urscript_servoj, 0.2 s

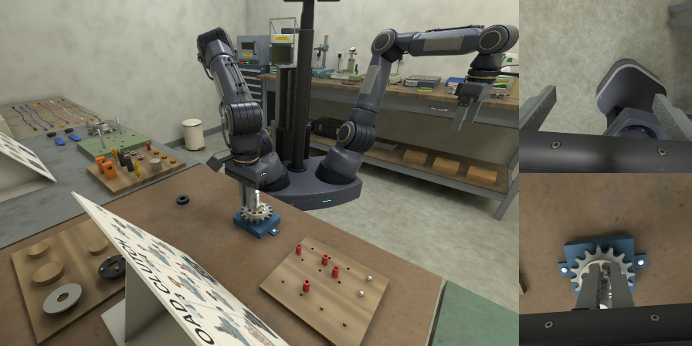R joints -16 6 -15 110 -20 66 61, 374 -260 82, 0 0 -100, -78 -62 0, 10. L joints 2 -14 -15 92 -23 94 8, 272 420 221, 0 0 -100, 48 -88 0, 110. Torso joints 421. Base. Camera 893 -303 464, -86 13 -49, 15 99 -1
servoj([-0.2841, 0.0975, -0.2662, 1.9192, -0.3555, 1.1589, 1.0657]) # right
rq_move(231) # right
servoj([0.0373, -0.2444, -0.2659, 1.6143, -0.4008, 1.6437, 0.1477]) # left
rq_move(0) # left
set_torso([0.421])
set_base([0.000, 0.000, 0.0000])

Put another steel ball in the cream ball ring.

servoj([-0.2787, 0.1017, -0.2695, 1.9367, -0.3588, 1.1305, 1.0661]) # right
rq_move(239) # right
set_base([0.000, 0.000, 0.0003])
